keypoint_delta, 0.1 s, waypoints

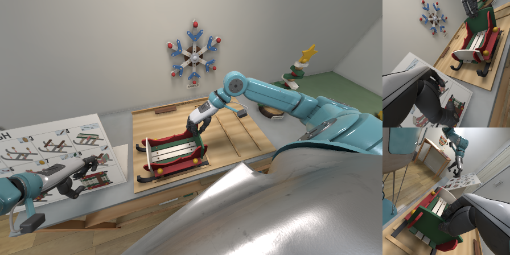R 26 415 302, -6 100 -5, -96 -7 -26, 1, tips 15 38 124, 23 54 126, 6 55 125. L -328 428 122, 1 100 0, -18 0 -98, 27, tips 16 -18 107, 16 -76 108, 6 -43 74. Base. Head -35 52. Camera 594, 0 79 62, 100 0 0

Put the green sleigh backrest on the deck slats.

R500502500496500499504500501t502517494i498490496m499493496 L500499500499500496500500505t500500501i499500500m500500500 B500500500 E501500
